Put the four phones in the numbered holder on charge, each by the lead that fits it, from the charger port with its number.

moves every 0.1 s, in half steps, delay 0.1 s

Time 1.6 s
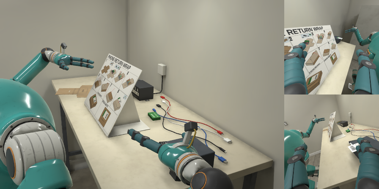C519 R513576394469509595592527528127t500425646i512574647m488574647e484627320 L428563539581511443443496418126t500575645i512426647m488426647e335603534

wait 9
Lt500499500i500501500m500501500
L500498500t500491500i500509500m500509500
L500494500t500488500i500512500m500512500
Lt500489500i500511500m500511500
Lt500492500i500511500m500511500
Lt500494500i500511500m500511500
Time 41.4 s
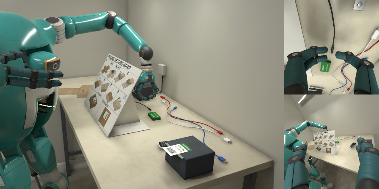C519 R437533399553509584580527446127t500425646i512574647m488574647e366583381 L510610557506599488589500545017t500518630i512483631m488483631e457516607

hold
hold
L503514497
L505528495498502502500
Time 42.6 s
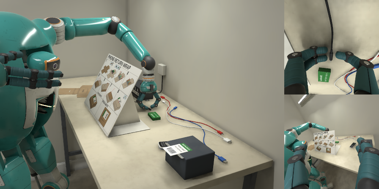C519 R436533399553509584580527446127t500425646i512574647m488574647e366583381 L512621556506599487591500541017t500518630i512483631m488483631e462522602

hold
L500502502500502500500
hold
L500500500
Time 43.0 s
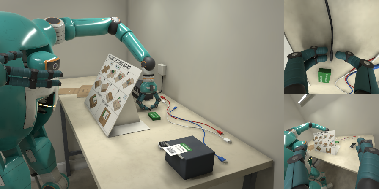C519 R436533399553509584580527446127t500425646i512574647m488574647e366583381 L512622556506599487591500541017t500518630i512484630m488483631e462523602

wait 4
Li500499501
hold
hold
Lt500498500i500502500m500503500
Lt500495500i500505500m500505500
Lm500505500
Lt500496500i500505500m500505500
Lt500497500i500505500m500505500
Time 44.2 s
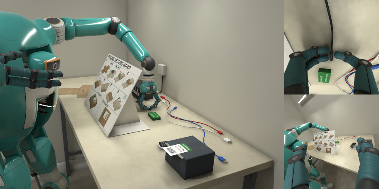C519 R436533399553509584580527446127t500425646i512574647m488574647e366583381 L512622555506599487591500541010t500514630i512487631m488487631e462523602

Lt500497500i500505500m500505500
Lt500496500i500505500m500505500
Lt500501500i500505500m500500499
Li500505500m500500499
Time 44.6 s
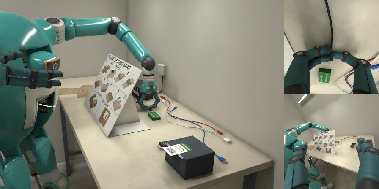C519 R436533399553509584580527446127t500425646i512574647m488574647e366583381 L512622555506599487591500541002t500511630i512492631m488491631e462523602

Lt500501499i500506499
Li500506499
Lt500497498i500501498m500502499
Lt500495498i500502498m500503499
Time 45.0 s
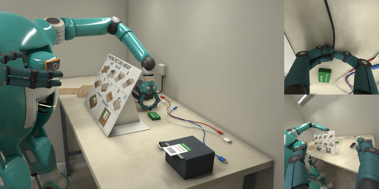C519 R436533399553509584580527446127t500425646i512574647m488574647e366583381 L512622555506599487591500541002t500513630i512496631m488491631e462522602

hold
hold
L500488498t500496498
L500476500
